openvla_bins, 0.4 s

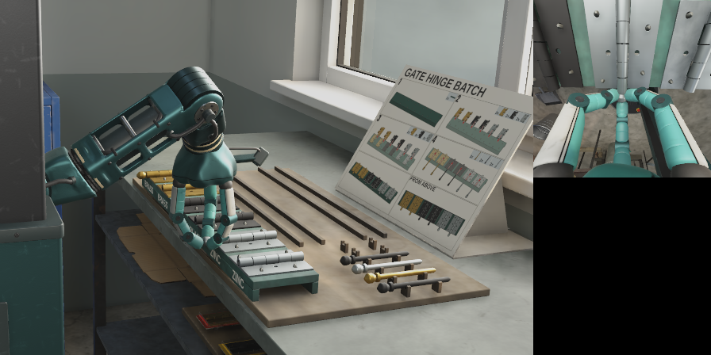R -93 93 1246, -1 96 28, -11 28 -95, 9, tips 0 -14 151, 11 6 152, -10 6 151. Base. Camera 476, 5 -96 -26

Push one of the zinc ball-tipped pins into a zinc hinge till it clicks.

130 128 129 128 128 128 25 128 108 139 152 142 146 104 141 146 128 128 128
